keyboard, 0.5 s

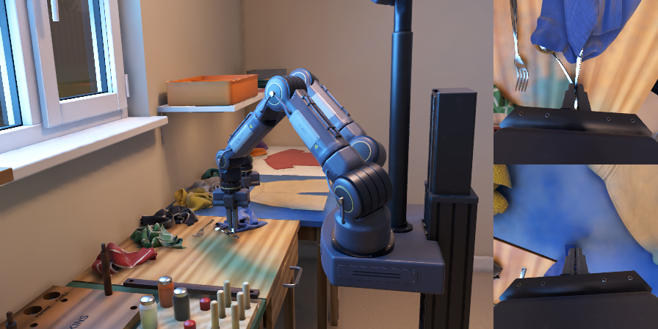R -29 561 1742, -1 100 -4, 96 2 28, 2. L -66 549 1482, 0 100 0, 98 0 -19, 5. Base. Camera 1353, -1 23 97, 100 4 0

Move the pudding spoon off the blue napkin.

R> x2 L> a3 r1 s11 q1 x5
